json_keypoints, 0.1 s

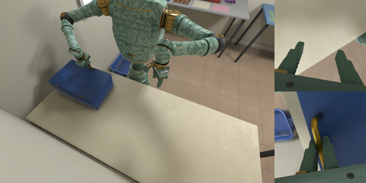R 331 -304 197, -25 1 -97, 97 0 -25, 10. L 411 296 413, 0 -1 -100, -77 -64 1, 58. Base. Camera 863 375 960, -51 -22 -83, -41 91 1
{"right": {"points": [360.9, -304.2, 313.4, 316.6, -303.6, 200.9, 345.6, -303.6, 193.5]}, "left": {"points": [411.2, 297.0, 533.0, 381.0, 271.2, 413.3, 440.7, 321.1, 412.7]}, "base": [0.0, 0.0, 0.000]}

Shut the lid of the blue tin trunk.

{"right": {"points": [360.5, -303.2, 311.1, 296.9, -302.1, 203.5, 364.6, -302.6, 186.2]}, "left": {"points": [411.4, 297.4, 532.7, 381.1, 271.6, 413.0, 440.8, 321.5, 412.4]}}
